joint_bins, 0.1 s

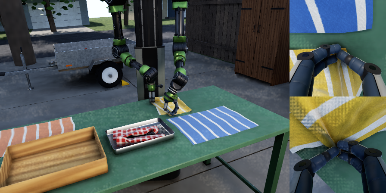R joints -43 -7 82 26 -103 44, 250 -3 15, 4 0 -100, 100 -2 4, 0, tips 0 -6 142, 12 7 144, -12 7 144. L joints -7 2 73 37 -67 95, 463 118 15, 0 7 -100, 18 -98 -7, 0, tips 0 6 142, 12 -3 143, -12 -7 144. Torso joints 797. Base. Camera 1731 -36 673, -92 -1 -39, 1 100 -5

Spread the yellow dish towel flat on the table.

128 128 128 128 128 128 1 128 128 128 128 127 128 128 128 128 128 128 128 129 128 127 0 128 128 128 128 128 128 128 128 128 128 128 128 128
